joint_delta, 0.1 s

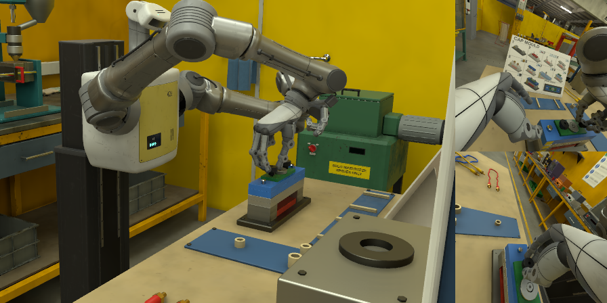R joints 119 47 -118 84 -54 106 -5, 547 -188 133, 0 0 -100, -67 -74 0, 17, tips 16 35 134, 26 68 135, 7 68 135, -11 46 60. L joints 55 51 -26 118 -113 63 -94, 561 18 181, -1 -81 -58, -100 2 0, 30, tips 13 -18 134, 16 -83 135, 7 -47 80, -11 -43 71. Torso joints 567. Base. Camera 963 -1408 484, -39 89 -24, 91 41 3

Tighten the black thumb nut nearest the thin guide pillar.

R468521482449636491706485t502518494i498491497m499491497r500500500 L499500500501500499500501t500501500m500499500r500500500 B500500500
